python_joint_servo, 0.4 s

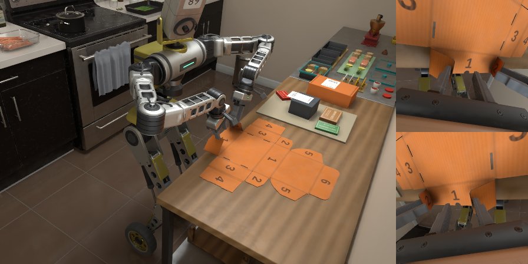R joints 90 46 -95 128 -89 63 -100, 331 -58 931, 0 41 -91, 1 -91 -41, 46. L joints 95 48 -100 129 -88 59 -100, 330 67 932, 1 -41 -91, 1 -91 41, 45. Torso joints 390. Base. Camera 844 -1085 1684, -43 71 -56, 83 56 7
right.servo_j([1.570, 0.806, -1.656, 2.228, -1.551, 1.092, -1.748])
right.gripper.move(0.046)
left.servo_j([1.657, 0.843, -1.751, 2.254, -1.528, 1.026, -1.743])
left.gripper.move(0.045)
torso.move(0.390)
base.move(0.000, 0.000, 0.000)

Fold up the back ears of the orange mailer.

right.servo_j([1.738, 0.736, -1.661, 2.040, -1.394, 1.346, -1.863])
right.gripper.move(0.064)
left.servo_j([1.796, 0.771, -1.726, 2.059, -1.363, 1.305, -1.867])
left.gripper.move(0.063)
torso.move(0.389)
